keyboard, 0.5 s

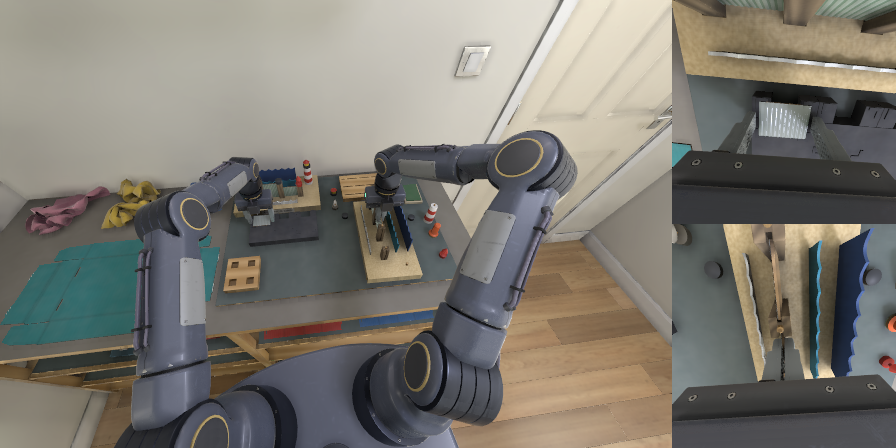R 142 635 521, 0 100 -1, 100 0 10, 2. L -265 701 567, 0 100 0, 99 0 12, 67. Base. Head -13 52. Camera 746, 0 79 61, 100 0 0

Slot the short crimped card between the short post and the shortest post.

R> d1 f11 l1 z13 L> x11
